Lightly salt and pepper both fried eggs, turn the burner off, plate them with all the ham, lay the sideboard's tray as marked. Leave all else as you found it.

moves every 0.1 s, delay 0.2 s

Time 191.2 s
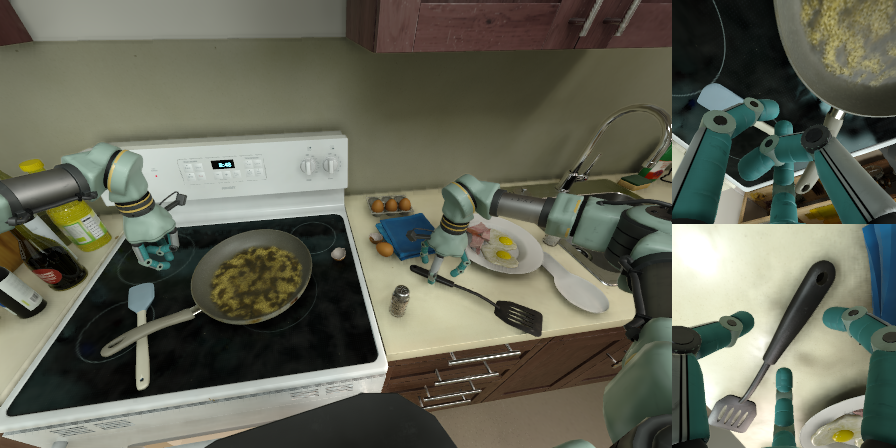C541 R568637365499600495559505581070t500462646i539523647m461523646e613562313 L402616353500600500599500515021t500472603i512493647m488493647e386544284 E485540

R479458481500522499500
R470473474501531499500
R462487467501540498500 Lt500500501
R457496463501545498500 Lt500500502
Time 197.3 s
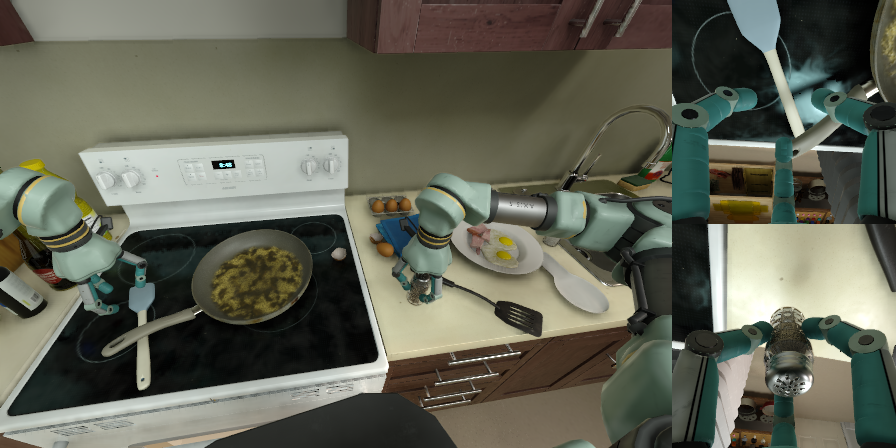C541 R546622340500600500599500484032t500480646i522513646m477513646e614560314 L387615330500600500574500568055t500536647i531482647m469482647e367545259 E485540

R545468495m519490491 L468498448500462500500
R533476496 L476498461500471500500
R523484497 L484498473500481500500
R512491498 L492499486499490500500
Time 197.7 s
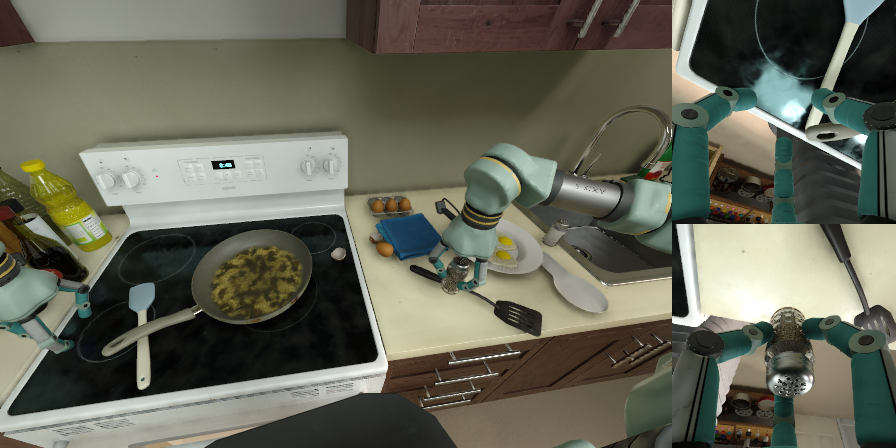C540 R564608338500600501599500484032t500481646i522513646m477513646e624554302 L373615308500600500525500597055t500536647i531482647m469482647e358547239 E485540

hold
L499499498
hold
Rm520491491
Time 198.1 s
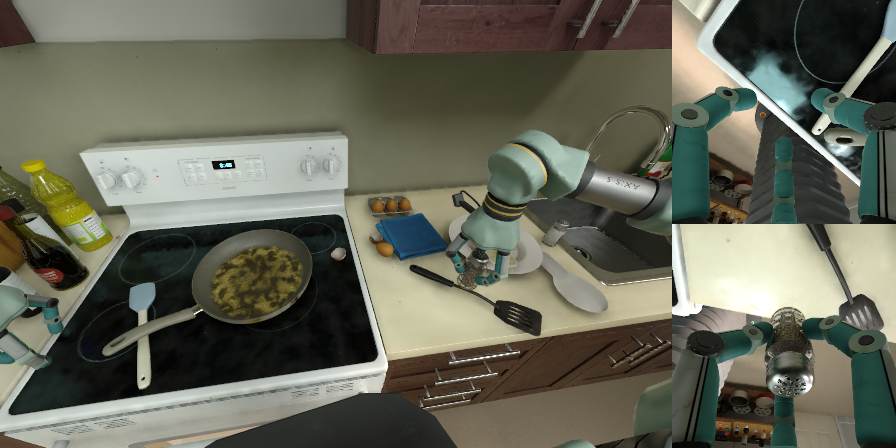C540 R570604338500600500599500484032t500481646i522513646m477513646e627553298 L369615301500600500508500600055t500536647i531482647m469482647e357548232 E485540

hold
hold
B500499499
B500495492
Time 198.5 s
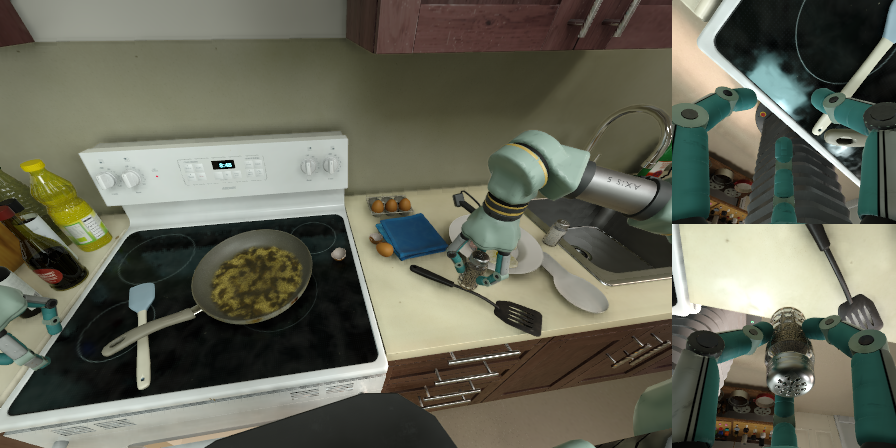C540 R570604338500600500599500484032t500481646i522513646m477514646e627553298 L368615301500600499508501600055t500536647i531482647m469482647e357548232 E485540

B499487478
Ri481492491 B499477461
B498468446
B497461435
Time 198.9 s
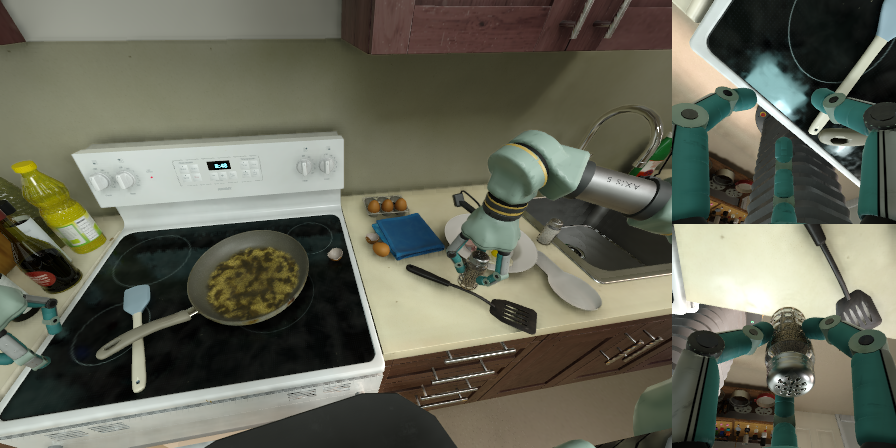C540 R570604338501600500599499484032t500481646i522513646m477514646e629553298 L369615301501600499508501600055t500536647i531482647m469482647e359548232 E485540

B496457428
B496455425
B496457426
B496460431
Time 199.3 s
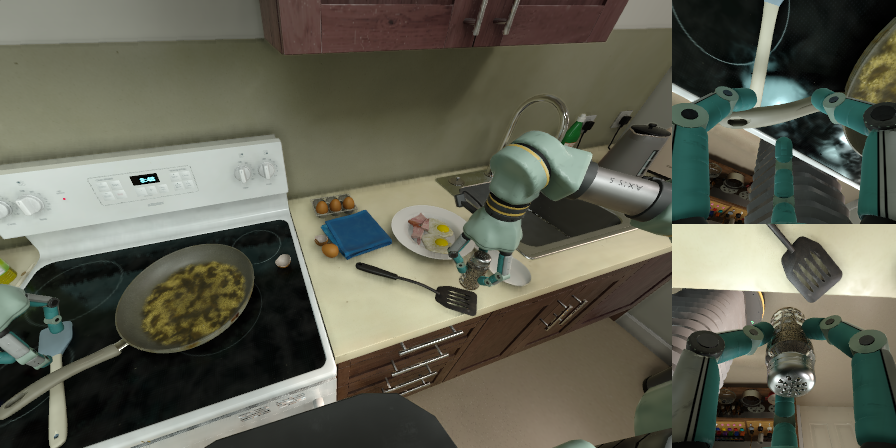C541 R571605338500600500599500484032t500482646i522514646m477514646e628553297 L369615301500600499508501600055t500536647i531482647m469482647e358548231 E485540

B497466440
B498473453
B499482468
B500491484
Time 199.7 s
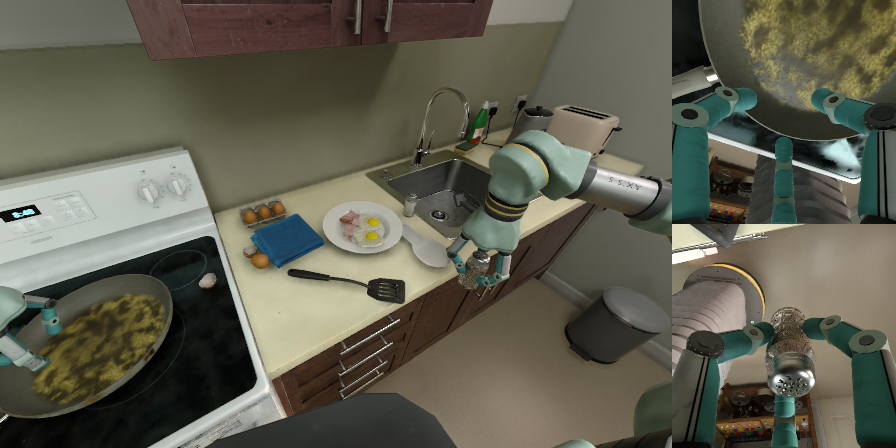C541 R569604337500600500599500484032t500482646i522514646m477514646e626553297 L368614300500600499508501600055t500536647i531482647m469482647e356548231 E485540

R496497499t500513494i480492491m519491491 B502494489
B505489481
B509480464
B511472448
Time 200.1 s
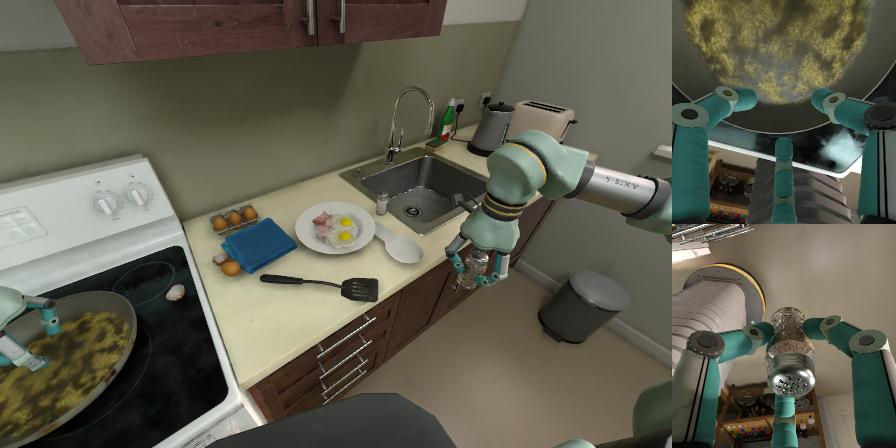C540 R569604338500600500599500484032t500482646i522514646m477514646e626553298 L367615301500600499508501600055t500536647i531482647m469482647e356548231 E485540

L510495504500500501500 B513465436
B515460429
B516457425
Ri480492491m520492491 B516458425
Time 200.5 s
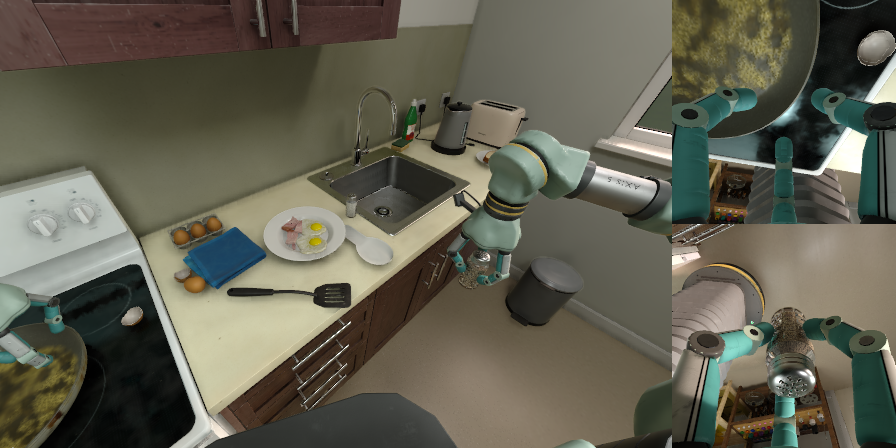C540 R571604339501600500599499484032t500482646i522514646m477514646e630553298 L370615302500600499508501600055t500536647i531482647m469482647e359548233 E485540

B514462430
B512467439
Ri481493492 B510473451
B508481465
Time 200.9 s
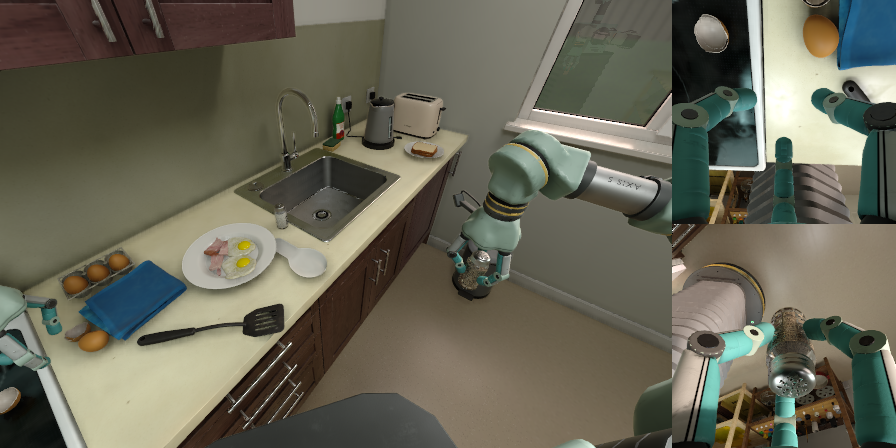C541 R570604337500600500599500484032t500482645i522515646m477515646e627553296 L368615300500600499508501600055t500536647i531482647m469482647e356548230 E485540

B504491482
B503496490
B507494483
B515487467
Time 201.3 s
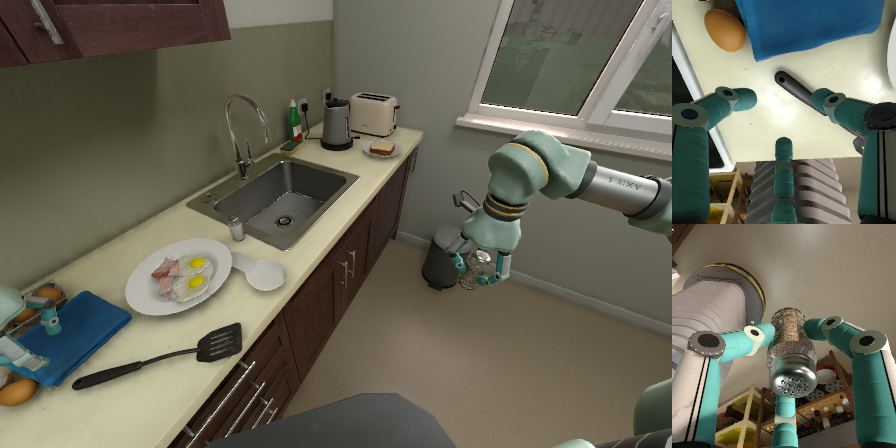C541 R569605337500600500599500484032t500483645i522515647m477515646e625553297 L368614300500600499508501600055t500536647i531482647m469482647e355548230 E485540

Ri480492491m519492491 B522481450
B527475438
B531471429
Rm521491491 B533469425
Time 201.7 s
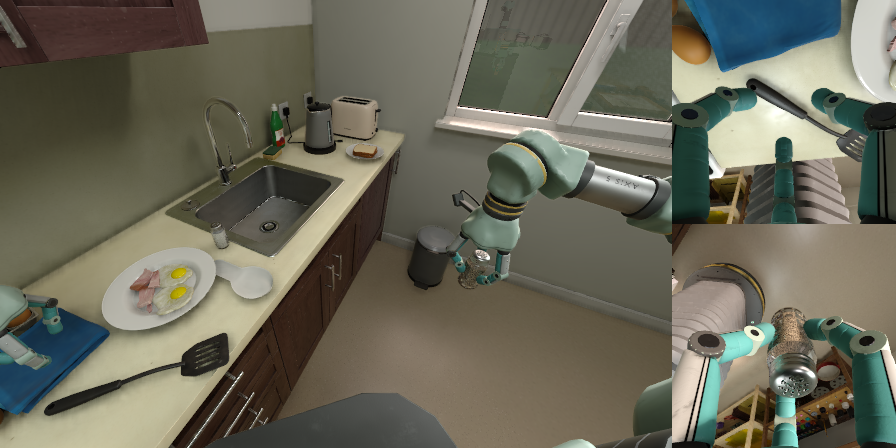C540 R570603339501600501599499484032t500483645i522515647m477515646e632553300 L369615302501600500507499600055t500536647i531482647m469482647e360549240 E485540

B532469425
B530471430
B526475438
B521481449
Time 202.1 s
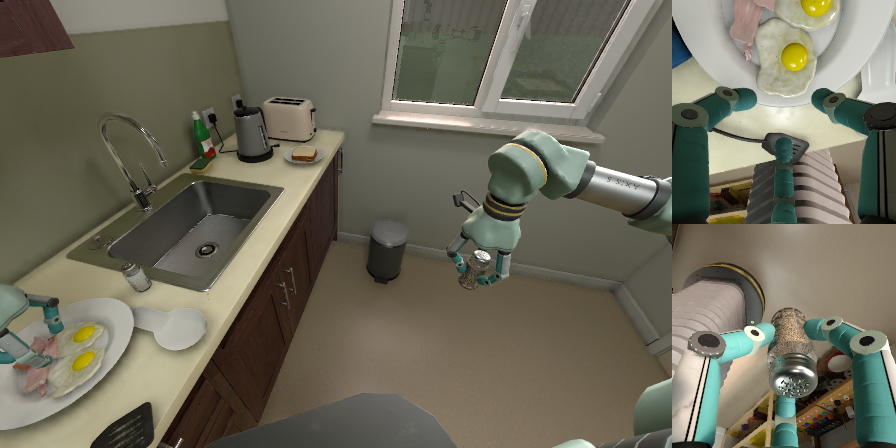C541 R570605337500600500599500484032t500483645i522515646m477516646e627553296 L369615300500600499508501600055t500536647i531482647m469482647e357548230 E485540

B515486463
B509493480
Ri480493491m520492491
hold
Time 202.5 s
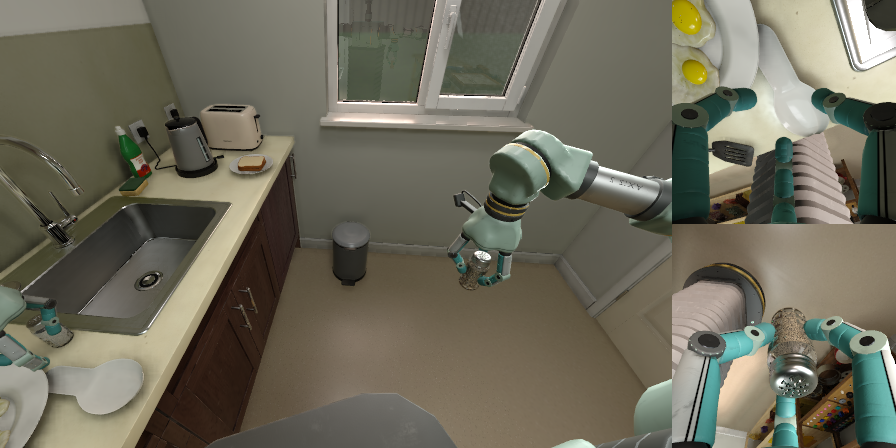C541 R570604337500600500599500484032t500483645i522515646m477516646e627553296 L368614300500600499508501600055t500536647i531482647m469482647e356548230 E485540

hold
hold
hold
L501499502
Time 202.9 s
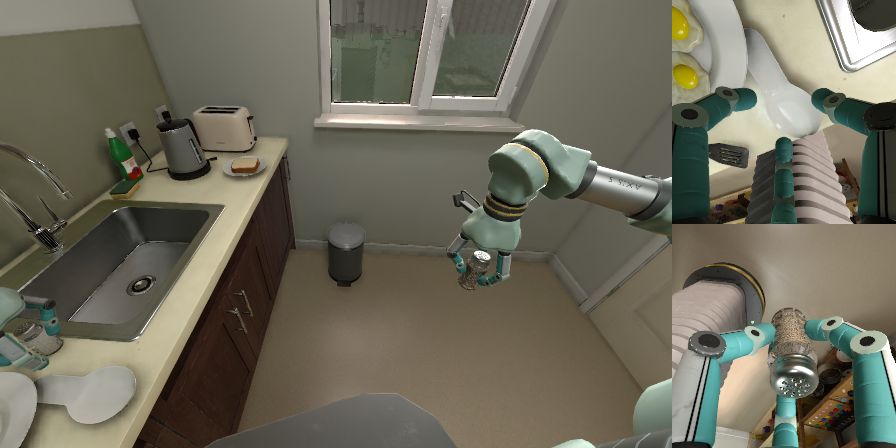C540 R570604338500600501599500484032t500483645i522516646m477516646e628553298 L368615300500600500507500600055t500536647i531482647m469482647e357548231 E485540

L497499503
L489500505
L477501511
L464503518
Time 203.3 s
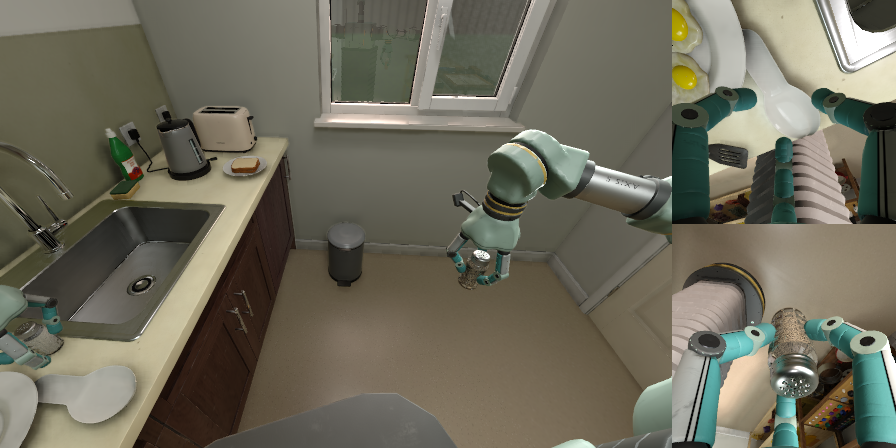C541 R570604338500600500599500484032t500483645i522516647m477516646e627553298 L368615301500600499508501600055t500536647i531482647m469482647e357548231 E485540

L454505526
L448507530
L451509529
L458511524
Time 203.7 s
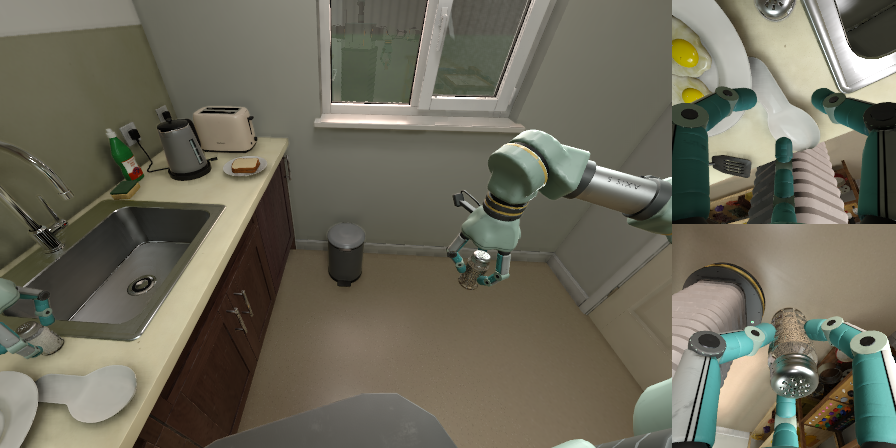C540 R570604338500600500599500484032t500483645i522516647m477516646e627553298 L358616307500600499507501600055t500536647i531482647m469482647e358549237 E485540

L471510515
L483508508
L493504502501500501500
L498501500
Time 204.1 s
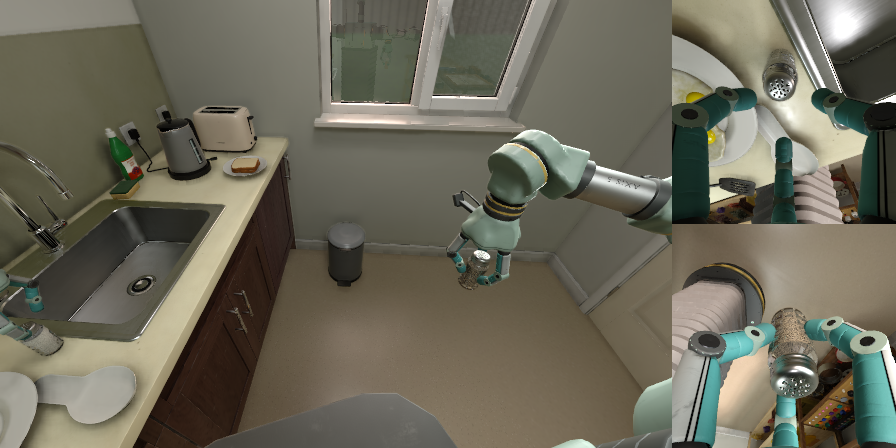C541 R570604338500600500599500484032t500483645i522516647m477516646e628553297 L343620315501600499508501600055t500536647i531482647m469482647e361550248 E485540

hold
hold
L500502499
L499507499
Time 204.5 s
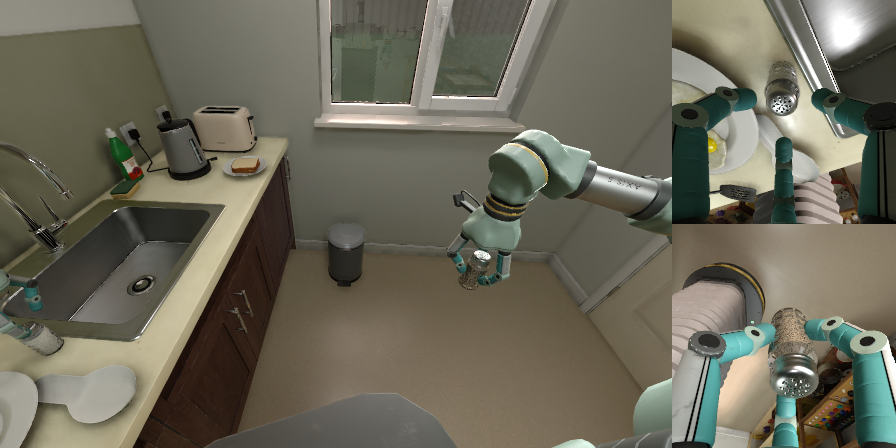C540 R570604338500600500599500484032t500483645i522516647m477516646e628553298 L341621316500600500508500600055t500536647i531482647m469482647e362551249 E485540

L498516499
L498523499
Rt500510495i479493491m520492491 L498528499
L499528499
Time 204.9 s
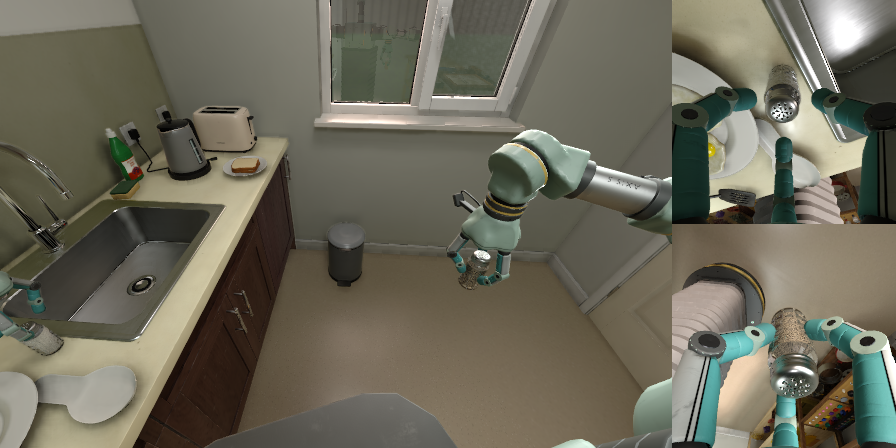C540 R570604338500600500599500484032t500483645i522516647m477516646e627553298 L341625317500600500507500600055t500536647i531482647m469482647e362552250 E485540

L499524499
L500519499
L500512499
L501506499
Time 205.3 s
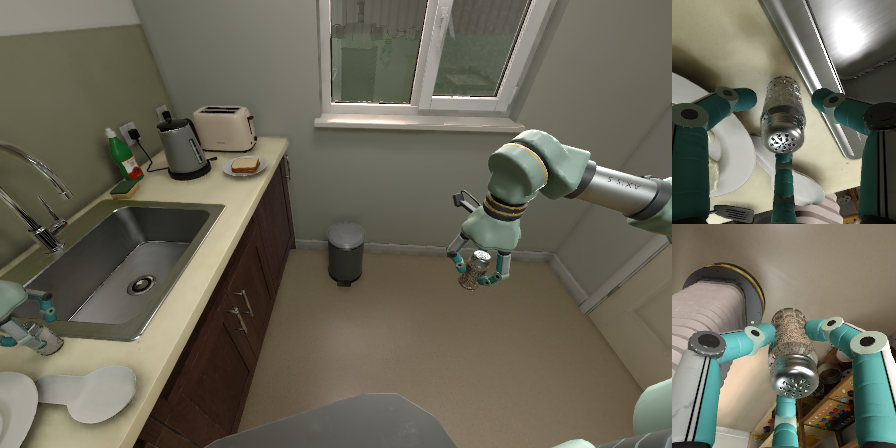C540 R570604338500600500599500484032t500483645i522516647m477516646e628553298 L340634317500600500508500600055t500536647i531482647m469482647e362557251 E485540

L501502499
hold
hold
hold
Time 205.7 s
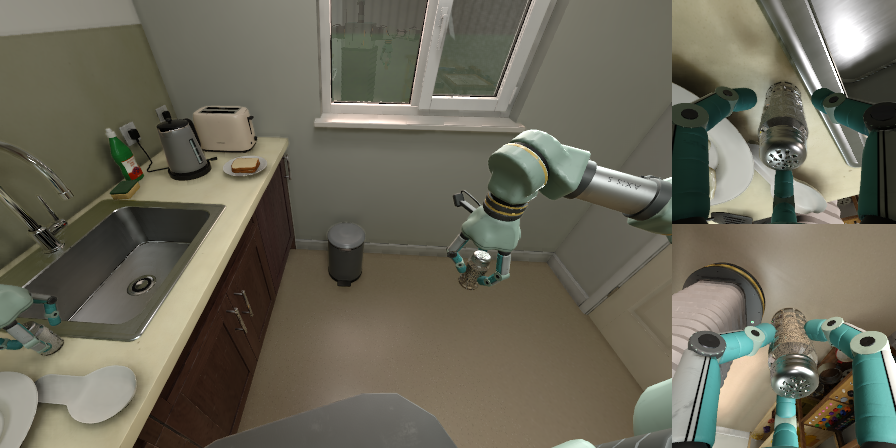C540 R570604338500600500599500484032t500483645i522516647m477516646e628553298 L340637317500600500507500600055t500536647i531482647m469482647e363559252 E485540

Lt500495500i496502500m504502500
Lt500488500i489506500m510506500
Rm521493491 Lt500488500i489506500m510506500
Lt500487500i489507500m511506500
Lt500498499i497502499m503502499
Lt500494497i491506495m509505496
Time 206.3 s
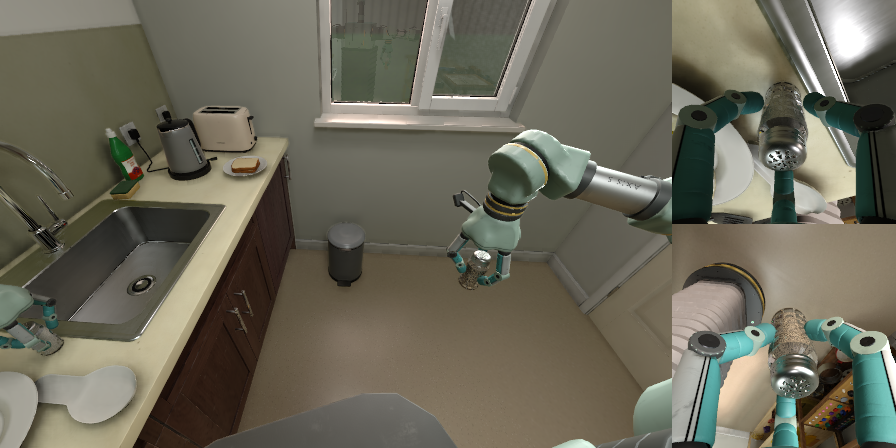C540 R570604338500600500599500484032t500483645i522516647m477516646e628553298 L340637317500600500508500600038t500526647i523486647m476486647e363559252 E485540

Lt500489493i483510490m516509491
Lt500485493i481510489m519510490
hold
Li482510491
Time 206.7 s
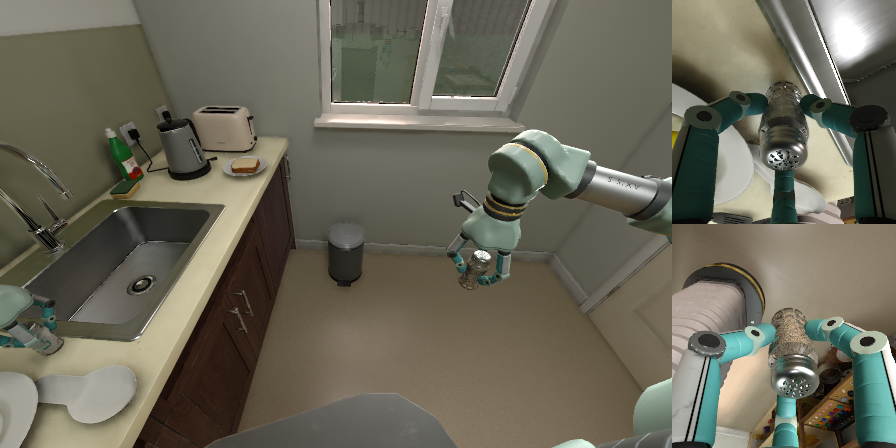C540 R570604338500600500599500484032t500483645i522516647m477516646e627553298 L340637317500600500508500600034t500524647i522488647m477487647e363559252 E485540

Lt500487494
hold
hold
hold
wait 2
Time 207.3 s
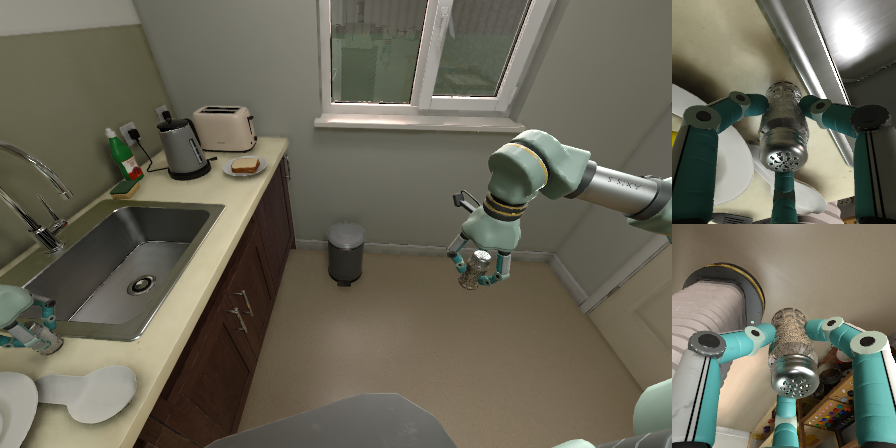C540 R570604338500600500599500484032t500483645i522516647m477516646e628553298 L340637317500600500508500600033t500524646i521488646m478488646e363559252 E485540

L500497498
hold
hold
Rt500509495i480494491 L501498499
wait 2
Ri478493490 L501495499
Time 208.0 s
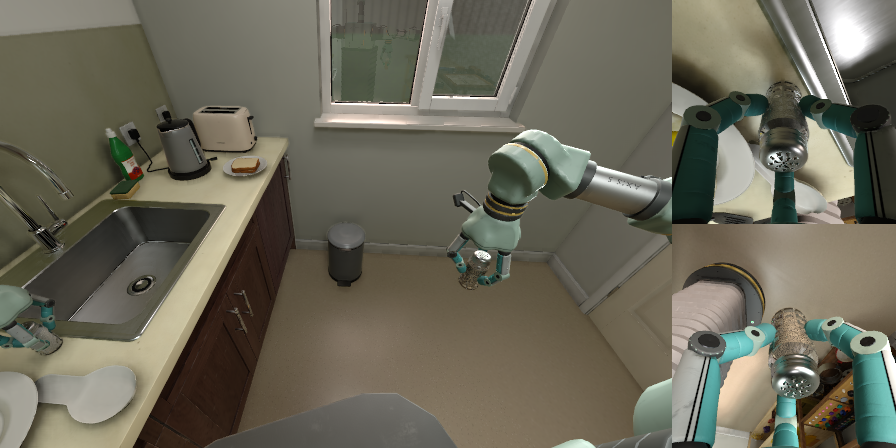C540 R570604338500600500599500484032t500484645i522516647m478517646e628553298 L340637317500600500508500600033t500524646i521488646m478488646e363559252 E485540

L501491498
L503483496
Rt500508496i479493491 L507476493
L516467487
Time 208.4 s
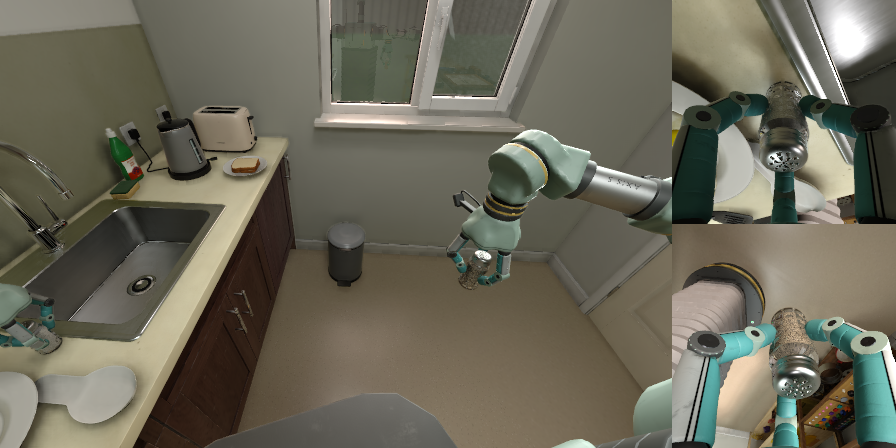C540 R570604338500600500599500484032t500484645i522516646m478517646e628553298 L340635317500600500508500600033t500524646i521488646m478488646e363559252 E485540

L527462481
L539461472
L548463465
L554466460
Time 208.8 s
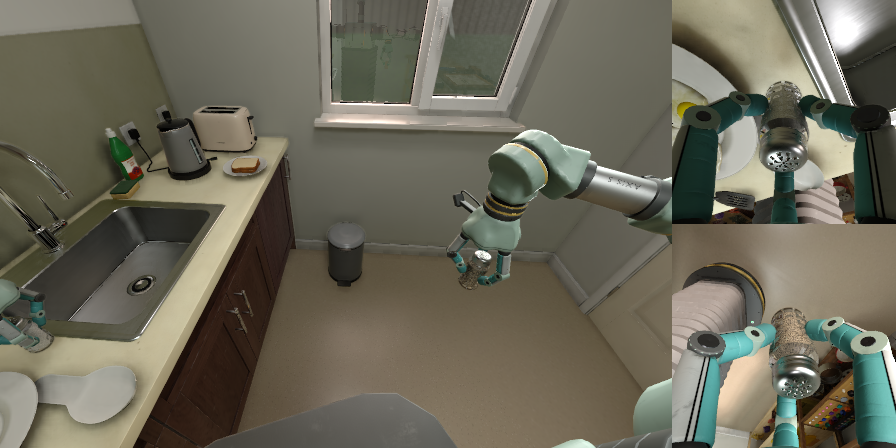C540 R570604338500600500599500484032t500484645i522516646m478517646e628553297 L346625313500600500508500600033t500524646i521488646m478488646e360554245 E485540

L557469458
L559471458
L558472458
L554474461
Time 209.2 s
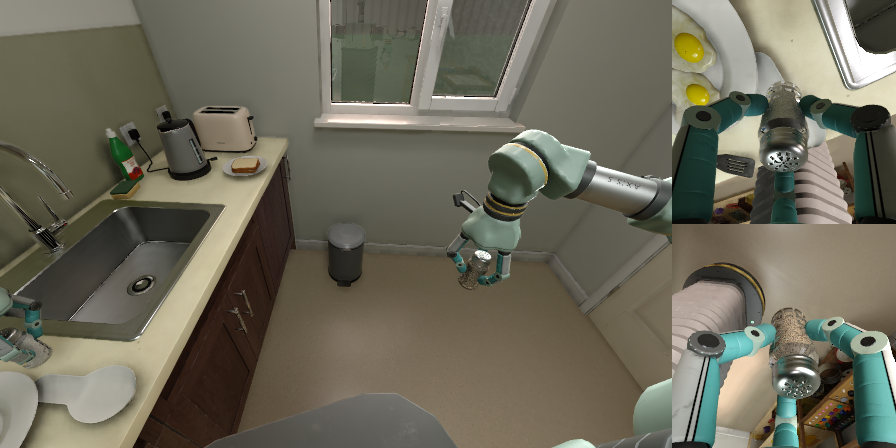C540 R570604338500600500599500484032t500484645i522516646m478517646e628553298 L363615300499600500508500600033t500524646i521488646m478488646e357549231 E485540

L548476466
L536482474
L525487482
L513493490
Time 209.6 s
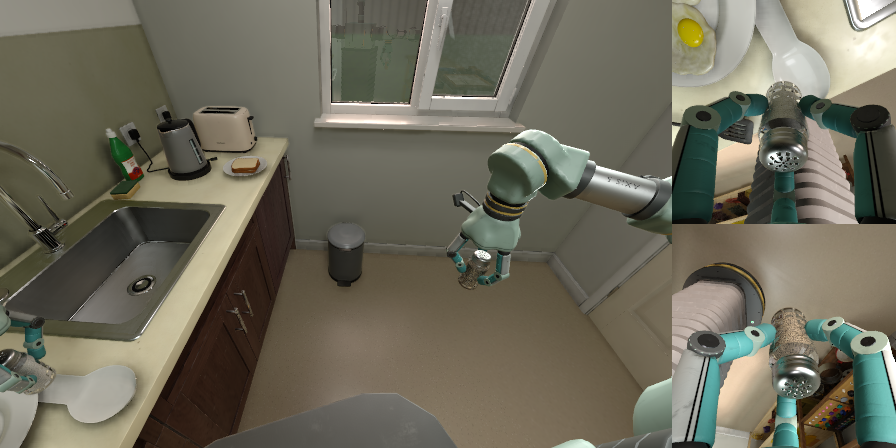C540 R570604338500600500599500484032t500484645i522516646m478517646e627553298 L379607289499600500508500600033t500524646i521488646m478488646e356548222 E485540

hold
hold
Lt500487495i482509492m519508491
hold
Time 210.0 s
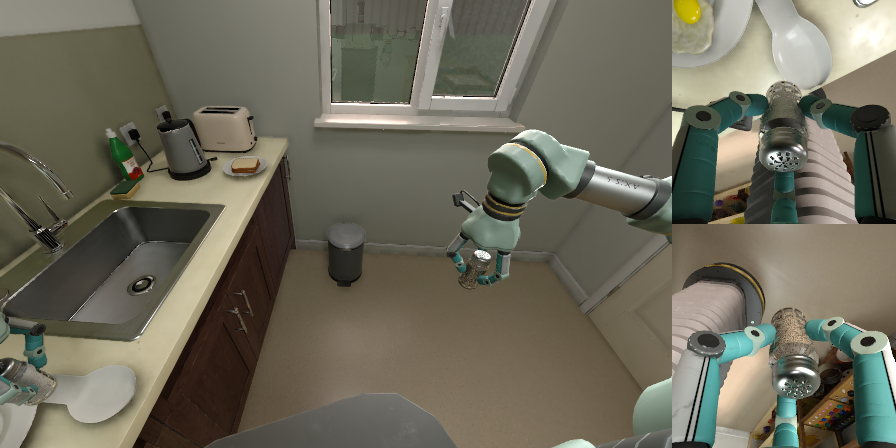C540 R570604338500600500599500484032t500484645i522516646m478517646e627553298 L385604285500600500508500600033t500524646i521488646m478488646e356548221 E485540

hold
hold
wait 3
L501499499 B500500498
B501498492
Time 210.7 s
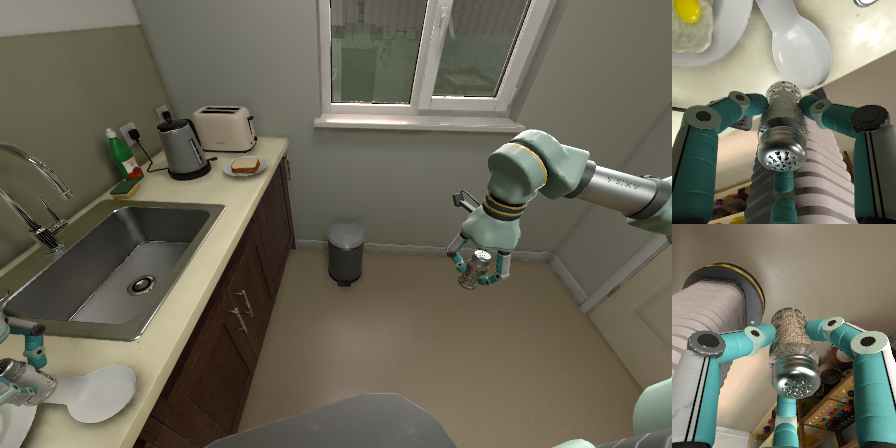C540 R570604338500600500599500484032t500484645i522516646m478517646e627553298 L385604285500600500508500600033t500523646i522488646m478487646e356548221 E485540

B502496482
B503493471
B503490462
B504487453
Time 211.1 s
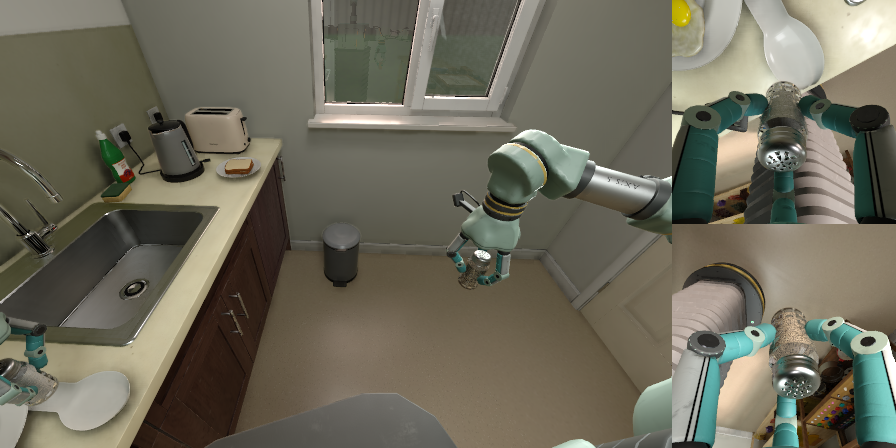C540 R570604338501600500599499484032t500484645i522516646m478517646e627553300 L386605285500600500508500600033t500523646i522488646m478487646e357548220 E485540

Li481509491m518510490 B505486445
B505484437
Rt500507497i478493490m521493491 B505482430
L500498498 B506480425
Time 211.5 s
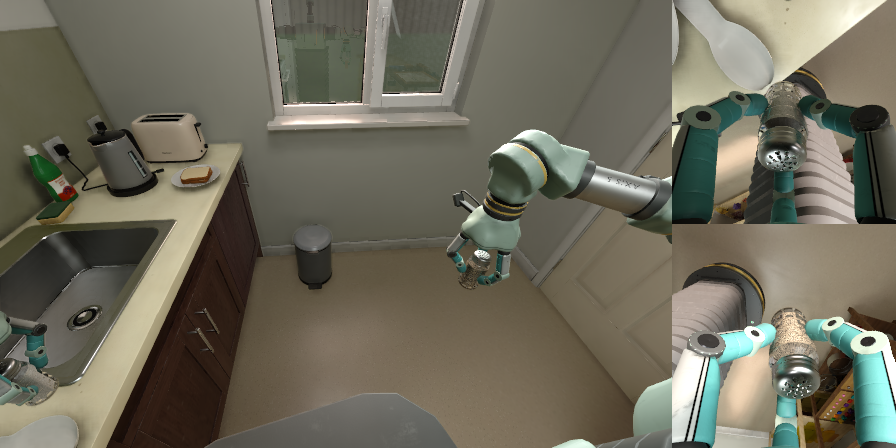C540 R570604338500600500599500484032t500484645i522516646m478517646e625553300 L386605285500600500508500600033t500523646i522488646m478487646e356548217 E485540

B507480420
B507479417
Ri479493491 B507478414
B507477413
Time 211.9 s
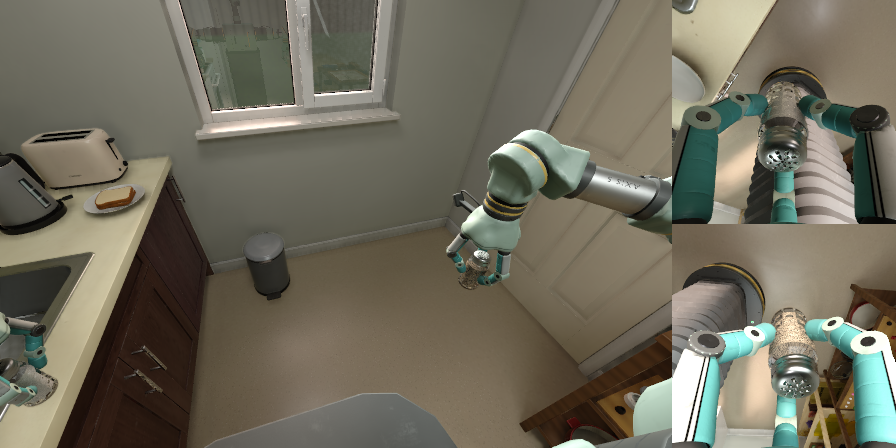C540 R570604338500600500599500484032t500483645i522516646m478517646e624553301 L385605285500600500508500600033t500523646i521487646m478487646e355548216 E485540

B507477413
B506478414
R501498498 B506479416
B506480420
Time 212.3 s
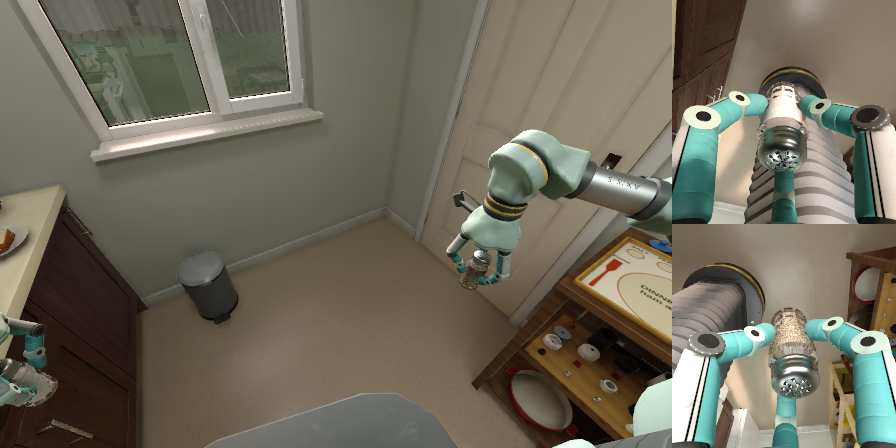C541 R570604338500600500599500484032t500483645i522516646m478517646e628553297 L385605285500600500508500600033t500523646i521487646m478487646e356548220 E485540

B506480425
B506482431
B506484437
B505486445
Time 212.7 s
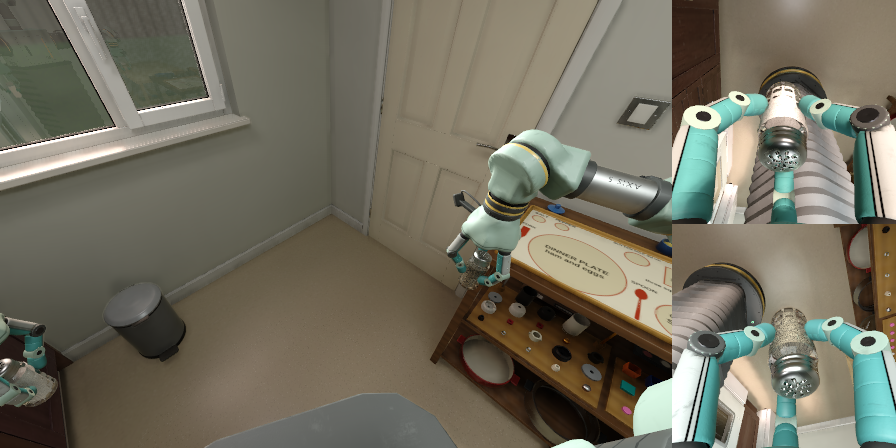C540 R570604338500600500599500484032t500483645i522516646m478517646e625553300 L385604285500600500508500600033t500523646i521487646m478487646e355548216 E485540

Ri478493490 B504488453
L499499498501500500500 B503491463
B502493472
B502495482
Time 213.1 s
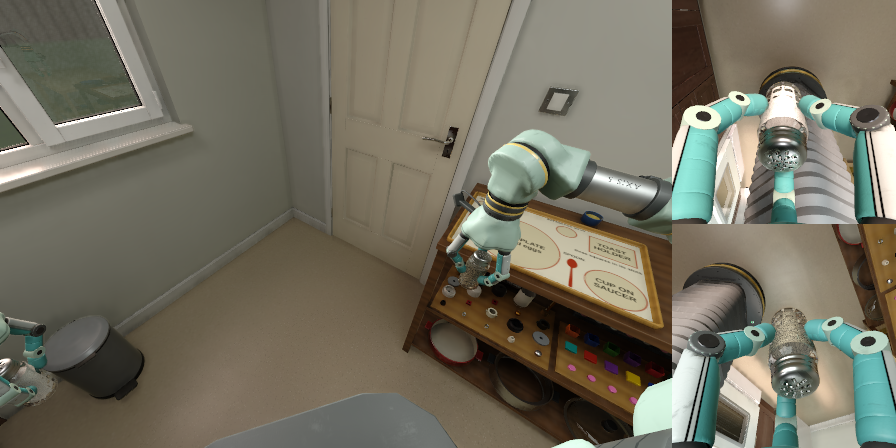C541 R570604338500600500599500484032t500483645i522516646m478517646e626553299 L385604285500600500508500600033t500523646i521487646m478487646e355548218 E485540

Ri479493491 B501498491
B501500494
B503500489
Ri478493490 B506499478
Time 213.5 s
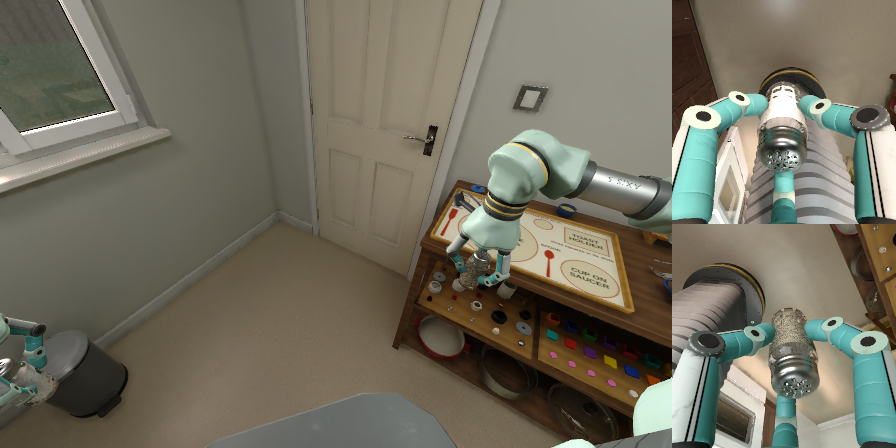C540 R570604338500600500599500484032t500483645i522516646m478517646e627553298 L385604285500600500508500600033t500523646i521487646m478487646e355548220 E485540

B509498468
L502498501 B511498458
B514497450
B515497441
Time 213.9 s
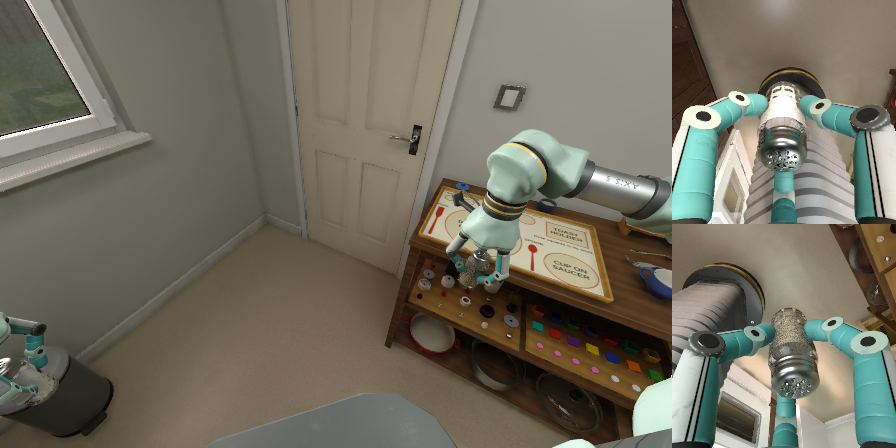C540 R570604338501600500599499484032t500483645i522516646m478517646e627553300 L385605285500600501508499600033t500523646i521487646m478487646e357548219 E485540

B517496434
B519496428
Li481510490m519509491 B521495423
B521495419
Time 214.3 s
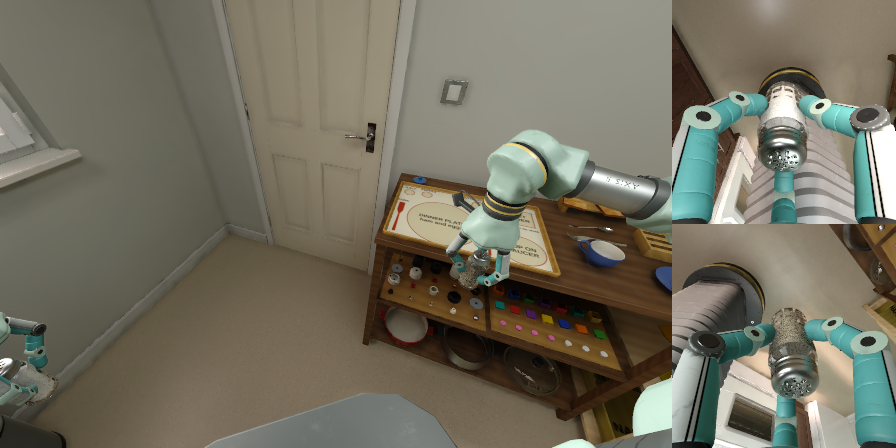C540 R570604338501600500599500484032t500483645i522516646m478517646e626553300 L385605285500600500508500600033t500523646i521487646m478487646e356548216 E485540

B522495416
B522495414
B523495413
B522495413
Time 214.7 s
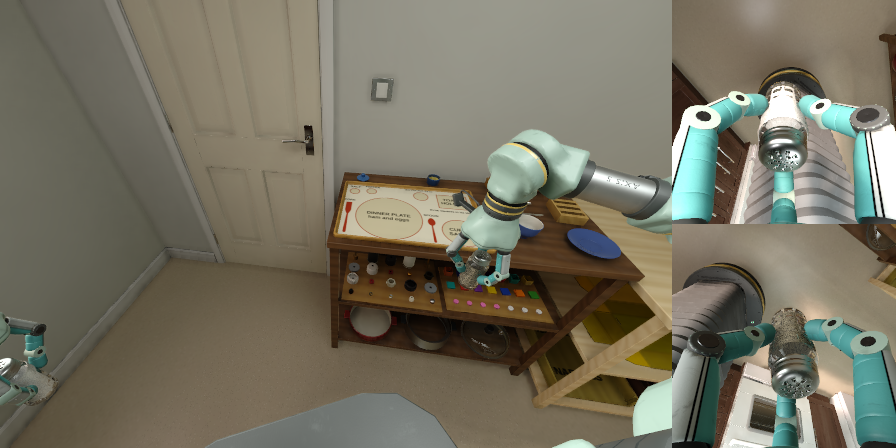C540 R570604338500600500599500484032t500483645i522516646m478517646e625553301 L385605285500600500508500600033t500523646i521488646m478487646e357548215 E485540

B522495415
B521495418
B521495423
B519496428
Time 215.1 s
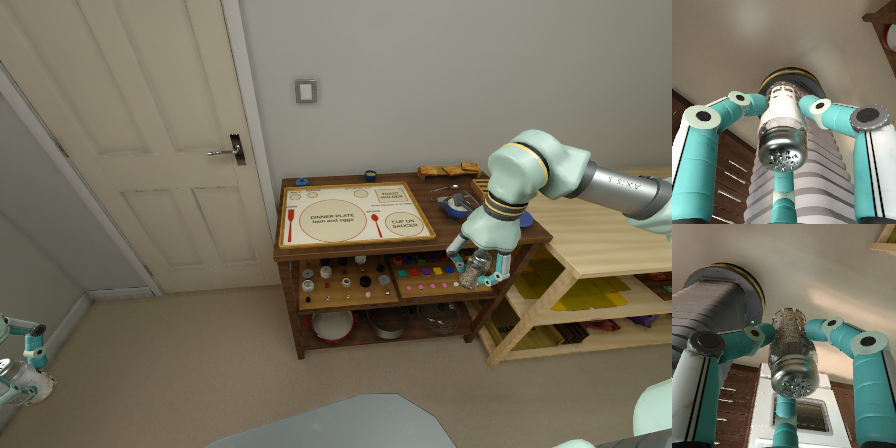C540 R570604338500600500599500484032t500483645i522516646m478517646e628553298 L385605285500600500508500600033t500523646i521488646m478487646e356548220 E485540

B517496434
B515497441
B514497449
B511498458
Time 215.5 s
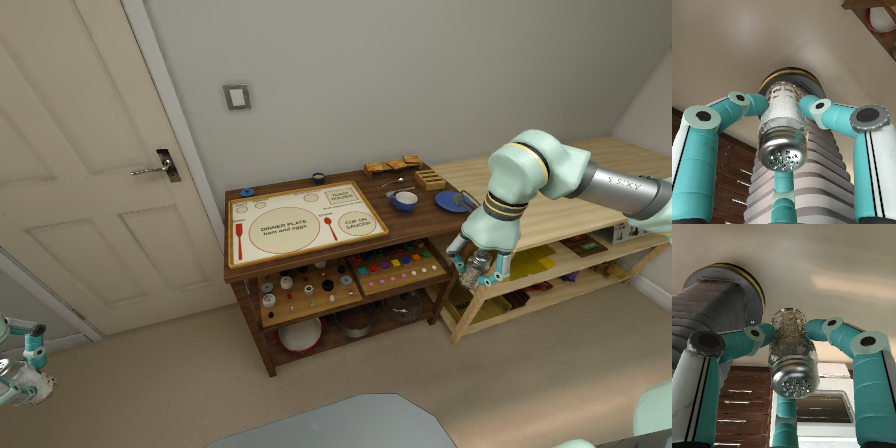C541 R570604338500600500599500484032t500483645i522516646m478517646e626553299 L385605285500600500508500600033t500523646i521488646m478487646e356548216 E485540

B509498467
B506499477
B504500487
hold
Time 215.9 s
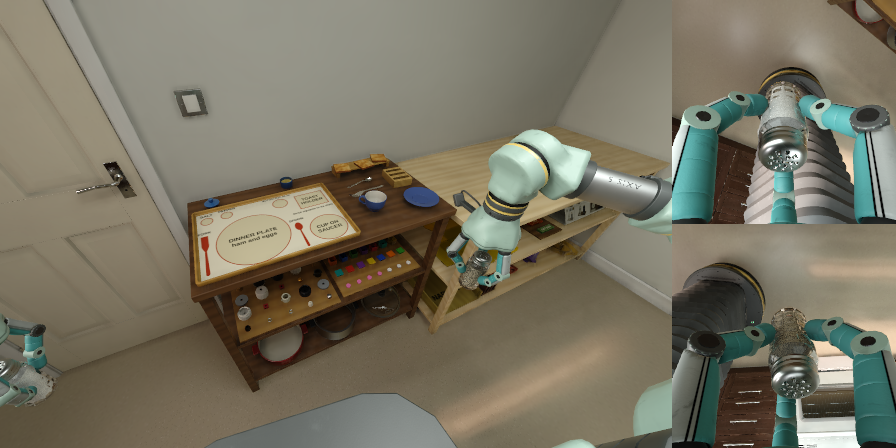C540 R570604338500600500599500484032t500483645i522516646m478517646e627553298 L385604285500600500508500600033t500523646i521488646m478487646e356548218 E485540

hold
hold
hold
hold
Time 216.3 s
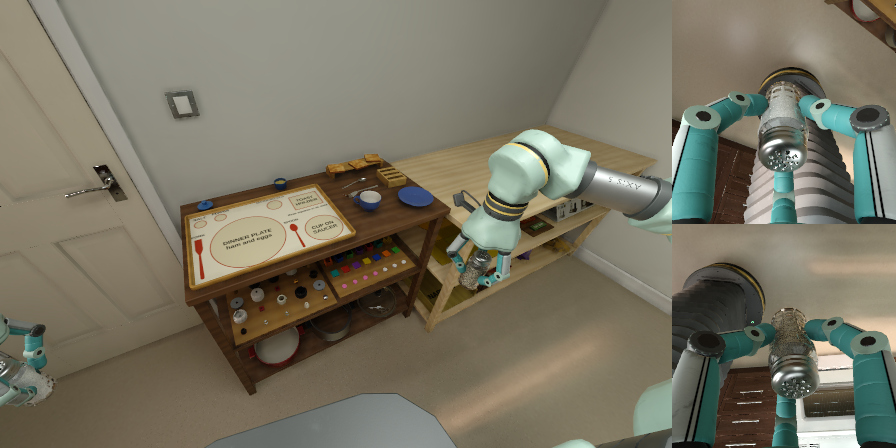C540 R570604338500600500599500484032t500483645i522516646m478517646e628553298 L385605285500600500508500600033t500523646i521488646m478487646e356548220 E485540

hold
L503501504
L505503510
L510509523
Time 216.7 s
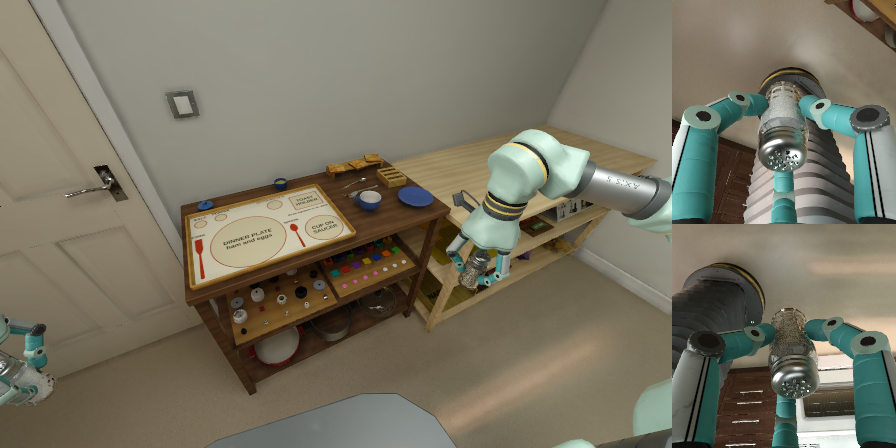C540 R570604338500600500599500484032t500483645i522516646m478517646e627553298 L385605285500600500508500600033t500523646i521488646m478487646e356548220 E485540

L514514536
L519520549
L523523557
L525525561
